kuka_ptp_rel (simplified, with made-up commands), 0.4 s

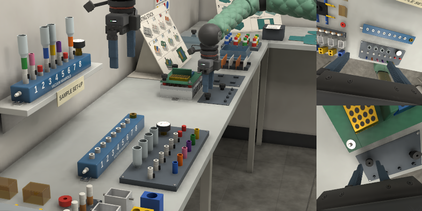R joints 91 45 -100 125 -96 82 -91, 611 -122 50, 0 0 -100, -16 -99 0, 38. L joints -21 121 20 101 118 -81 21, 693 556 329, 0 0 -100, 0 -100 0, 110. Torso joints 641. Base. Camera 195 1803 678, 29 -90 -34, -95 -31 0

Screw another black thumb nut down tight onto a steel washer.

R: PTP_REL {A1 -0.30, A2 -0.04, A3 -0.15, A4 0.03, A5 -0.38, A6 -0.18, A7 0.13}
